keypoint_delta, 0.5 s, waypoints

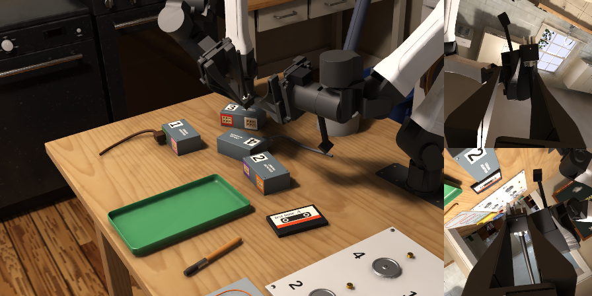R 9 516 1137, 61 47 -64, 79 -42 45, 24. L 63 509 1096, -68 1 73, -72 21 -67, 42. Camera 682, -3 49 87, 100 7 0

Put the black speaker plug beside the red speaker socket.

R502505492538462507516478512 L502496496501496501501494500
